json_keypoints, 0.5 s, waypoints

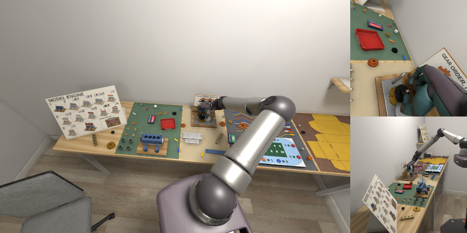R 601 -229 88, 2 2 -100, 90 44 2, 15, tips 17 26 106, 17 68 108, 7 44 74, -10 40 65, -21 39 59. Base. Camera 16 132 879, 61 -16 -78, -25 -97 0
{"arm": {"points": [599.1, -231.0, 208.4, 585.8, -236.5, 88.0, 617.0, -221.3, 88.9], "thumb": [17.1, 26.1, 106.5], "index": [17.3, 67.8, 107.9], "middle": [6.5, 43.7, 74.0], "ring": [-9.9, 39.8, 65.5], "little": [-21.1, 38.7, 59.2]}, "base": [0.0, 0.0, 0.000]}

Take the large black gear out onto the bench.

{"arm": {"points": [598.7, -232.8, 180.5, 588.5, -237.1, 60.2, 613.5, -224.9, 60.9], "thumb": [17.1, 31.1, 106.5], "index": [17.3, 62.8, 107.9], "middle": [6.5, 43.7, 73.6], "ring": [-9.9, 39.7, 65.3], "little": [-20.8, 38.9, 58.8]}}
